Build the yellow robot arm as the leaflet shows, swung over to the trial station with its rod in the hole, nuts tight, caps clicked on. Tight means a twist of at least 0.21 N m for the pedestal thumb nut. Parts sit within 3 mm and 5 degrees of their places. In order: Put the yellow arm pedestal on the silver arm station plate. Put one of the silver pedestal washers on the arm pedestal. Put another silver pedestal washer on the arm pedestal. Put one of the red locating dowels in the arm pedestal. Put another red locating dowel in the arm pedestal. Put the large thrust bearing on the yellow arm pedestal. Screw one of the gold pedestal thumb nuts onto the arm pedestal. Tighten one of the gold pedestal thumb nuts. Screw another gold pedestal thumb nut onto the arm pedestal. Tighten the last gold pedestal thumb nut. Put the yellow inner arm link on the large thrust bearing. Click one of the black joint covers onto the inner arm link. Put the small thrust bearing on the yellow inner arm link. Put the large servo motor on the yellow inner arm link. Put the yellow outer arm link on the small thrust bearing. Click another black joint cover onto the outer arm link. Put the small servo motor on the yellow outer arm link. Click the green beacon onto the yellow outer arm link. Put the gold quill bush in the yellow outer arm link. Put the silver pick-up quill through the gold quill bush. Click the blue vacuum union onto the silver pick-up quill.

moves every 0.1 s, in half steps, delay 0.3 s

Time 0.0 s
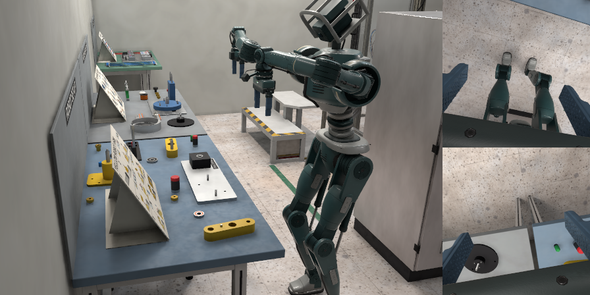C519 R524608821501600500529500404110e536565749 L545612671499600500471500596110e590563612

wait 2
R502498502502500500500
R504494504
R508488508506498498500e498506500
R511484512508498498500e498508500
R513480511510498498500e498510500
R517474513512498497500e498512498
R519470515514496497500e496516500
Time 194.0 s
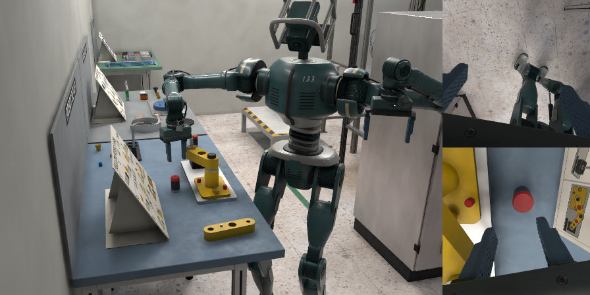C519 R463654638501600501413501451048e454593714 L631606570499600499402500519110e692584600

hold
hold
R498500500
R498512500
R500534500
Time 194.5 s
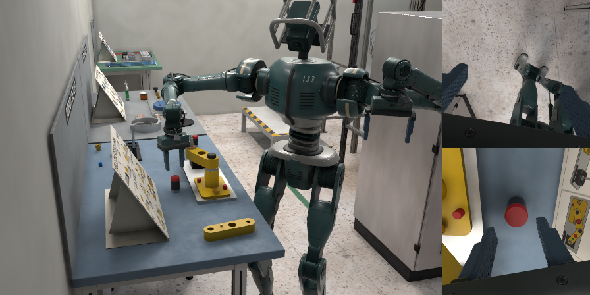C519 R462659635501600501413501451048e454596710 L631606570499600499402499519110e692584600

R502550500500498500500e500506494
R502554500
R500548500
R500540500
R500524500
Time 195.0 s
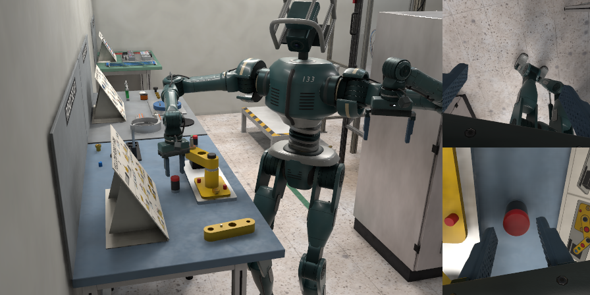C519 R462667635501600501413501450048e454597709 L631606570499600499402500519110e692584600

R500510500498500502500
hold
R500500500500500500500
hold
hold
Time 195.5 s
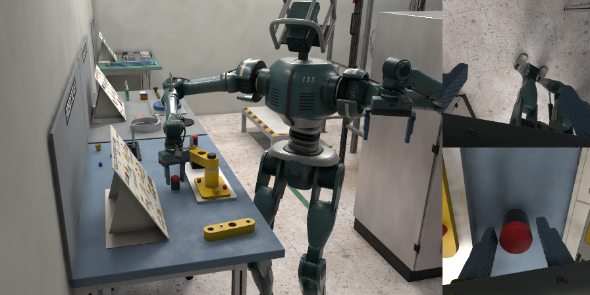C519 R462674635500600500413500450048e454599708 L631606570499600499402499519110e692584600

R500500500500500500460
R500500500500500500460
R500500500500500500460
R500500500500500500466
hold
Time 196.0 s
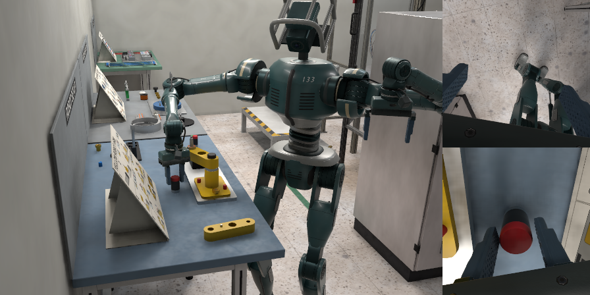C519 R462674635500600500413500450039e454599708 L631606570499600499402500519110e692584600

hold
R500490500
R500472500
R500456500
R504448502
R510442506500502500500
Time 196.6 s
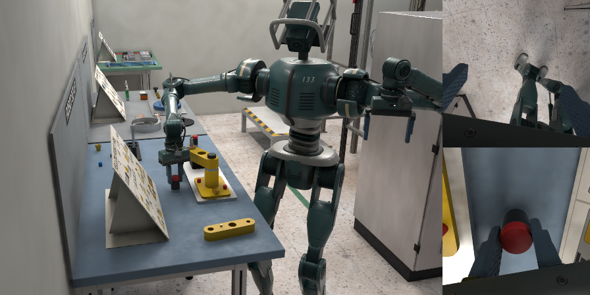C519 R462673635500600500413500450033e454599708 L631606570499600499402500519110e692584600

R518432509
R529422515500504500500
R539412518
R547412524502504498500
R555418530502506498500
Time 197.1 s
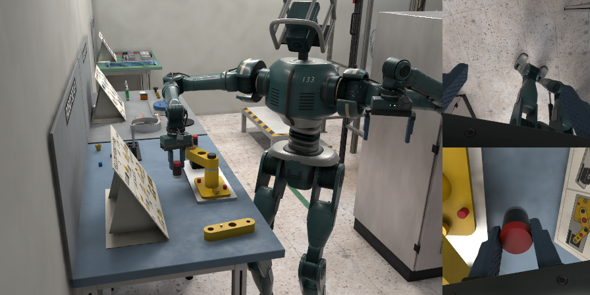C519 R464657637500600500413500451033e454595711 L631606570499600499402500519110e692584600

R564434533500508500500
R568452535500508500500
R559472529
R543486522502504498500
R525494513
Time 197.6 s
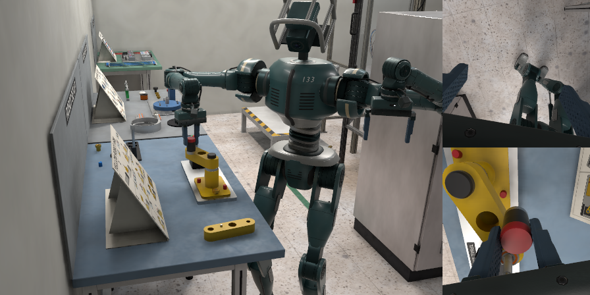C519 R478637644500600500410499456033e454590716 L631606570499600499402500519110e691584600

hold
hold
hold
hold
R502500500
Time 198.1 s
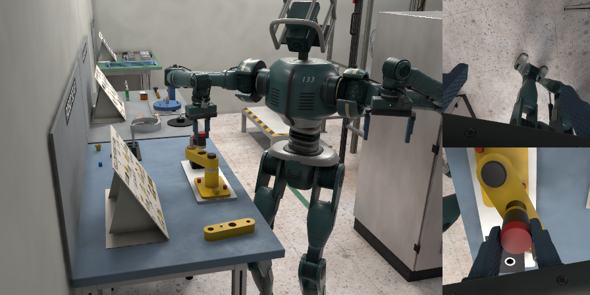C519 R486634649500600501409501458033e454588716 L631606570499600499402500519110e691584600

hold
hold
R500500500
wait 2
R500512500e502498504
R500526500e498502504
R500528500e500504504
R500524500
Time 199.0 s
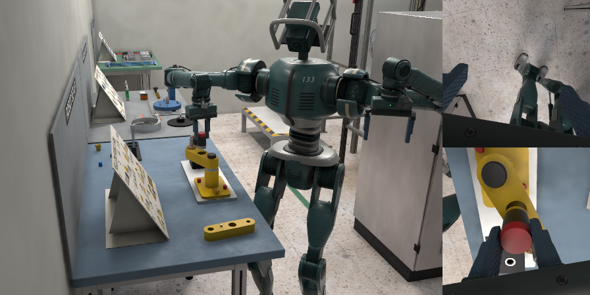C519 R486634649500600501409501458033e454589716 L631606570499600499402500519110e692584600

R500520498498500500500
R500518498
R500518500
R500518500
R500514500
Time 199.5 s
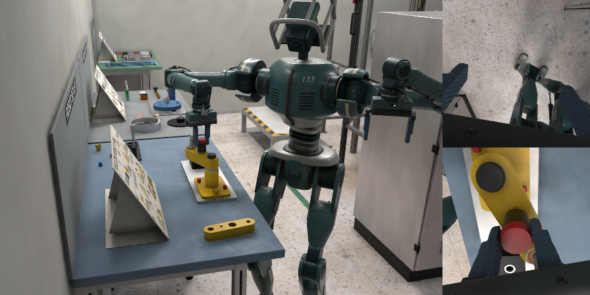C519 R486641648500600500409500458033e454590717 L631606570499600499402500519110e692584600

R500512500
hold
hold
R502502500500500500527
hold
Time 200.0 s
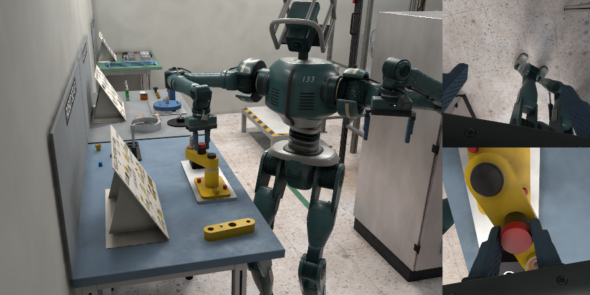C519 R486645648500600500409500458033e454591717 L631606570499600499402500519110e692584600

hold
hold
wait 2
R500500500
hold
hold
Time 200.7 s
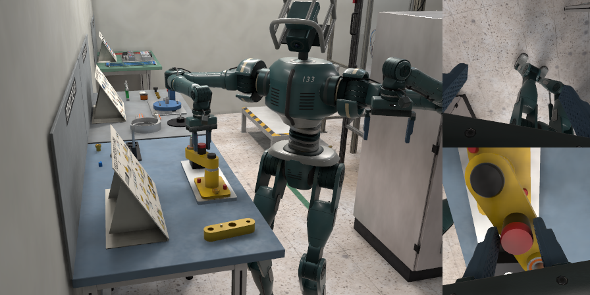C519 R487646648500600500409500458045e454591717 L631606570499600499402500519110e692584600

hold
R500496500
R500482500
R500464500
R500452500
R500448498
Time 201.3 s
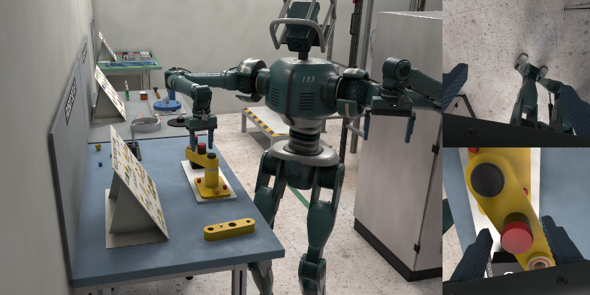C519 R487645648500600500409500458060e454591717 L631606570499600499402500519110e692584600

R503454488502494500500
R511464473502486500500
R520492447500474500500
R527520425500464500500e498502412
R534536412500456500500e504506398
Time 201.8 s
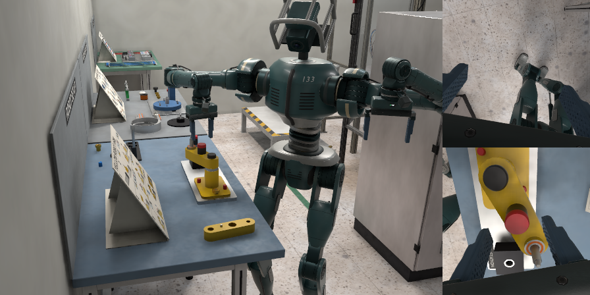C519 R487633647500600500411500455060e454588715 L631606570499600499402500519110e692584600

R536540406500452502500e510510397
R536542406498450502500
R536542404498450500500
R536542404500452500500
R536542404500452500500
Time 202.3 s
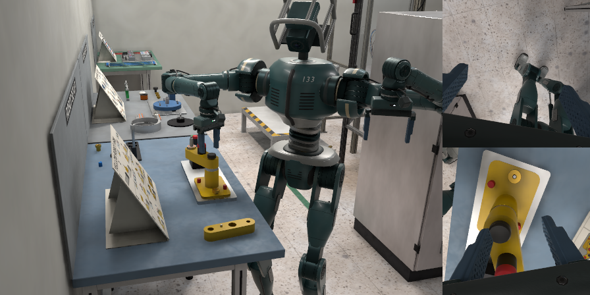C519 R496639626500600501433500426060e454589692 L631606570499600499402500519110e692584600

R536542404498452500500
R536542406498452500500
R536542404498452500500
R536542404498452500500
R534542404498450500500
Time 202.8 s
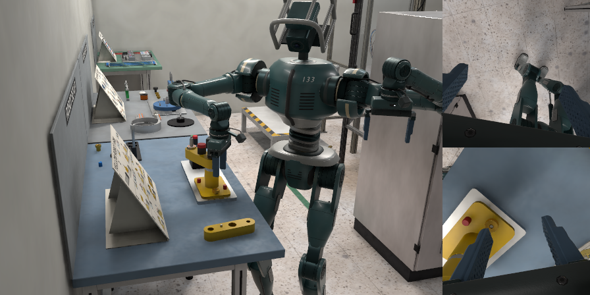C519 R506650600500600501472501404060e464594666 L631606570499600499402500519110e691584600

R534540404498450500500
R534540408498454500500
R530538417498458502500
R523528435498466502500
R514518455498476500500
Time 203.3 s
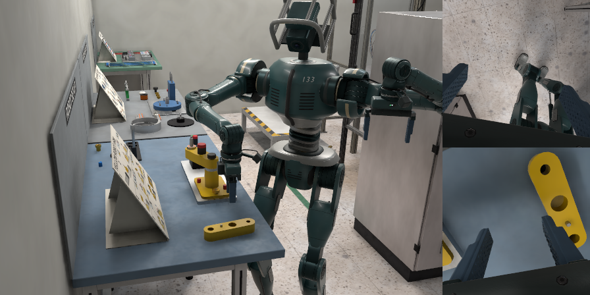C519 R516661575501600501517501401060e482599645 L631606570500600499402500519110e691584600

R505510478
hold
hold
hold
hold
